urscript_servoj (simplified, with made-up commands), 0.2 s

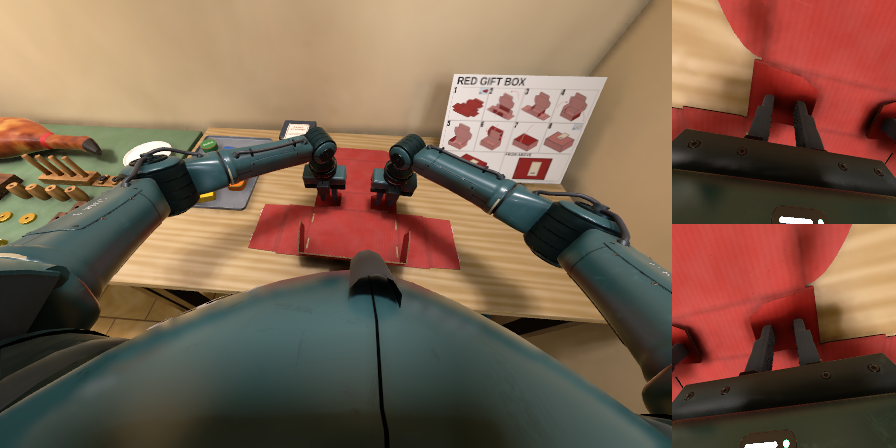R joints 63 19 -76 70 58 -76 50, 564 -81 23, 19 7 -98, 2 -100 -7, 26. L joints 66 20 -82 71 63 -74 53, 560 88 24, 18 -5 -98, 1 -100 5, 26. Torso joints 395. Base. Head 7 55. Camera 99 9 533, 58 7 -81, 12 -99 0
right: servoj([1.0911, 0.3252, -1.3186, 1.2258, 1.0190, -1.3237, 0.8642])
right: rq_move(196)
left: servoj([1.1603, 0.3510, -1.4361, 1.2447, 1.0988, -1.2899, 0.9292])
left: rq_move(195)
set_torso([0.395])
set_base([0.000, 0.000, 0.0000])
set_head([0.1225, 0.9522])

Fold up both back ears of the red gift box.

right: servoj([1.0997, 0.3393, -1.3183, 1.2485, 1.0178, -1.3485, 0.8729])
right: rq_move(195)
left: servoj([1.1727, 0.3746, -1.4242, 1.2737, 1.1095, -1.3105, 0.9258])
set_base([0.000, 0.000, 0.0001])
